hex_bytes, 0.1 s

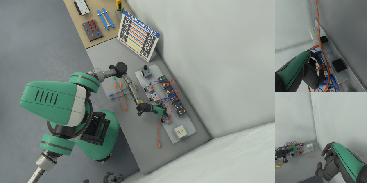R -117 1103 -62, 25 71 66, 97 -19 -17, 13, tips 17 27 107, 17 67 108, 6 43 74, -10 41 66, -22 39 60. L 219 1361 399, 66 47 59, -65 -4 76, 2, tips 17 -34 106, 20 -57 109, 7 -46 62, -10 -44 56, -22 -42 50. Base. Camera 1425, 0 93 37, 100 0 0

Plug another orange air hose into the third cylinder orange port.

800800800800800800DCD8008008008008008008008008008008008008008008008237F980E80280B805FFF7FE7E57F280C8167E9800800800800800800800800800800800800
